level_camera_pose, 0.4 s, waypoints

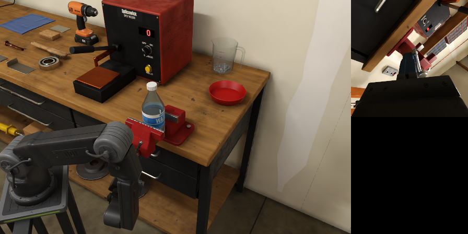R -141 779 711, 24 -18 95, -87 -47 13, 0. Camera 767, 0 62 78, 100 0 0
R465695428524482595413453513000

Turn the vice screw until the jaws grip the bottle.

R454683435523483596413453513000
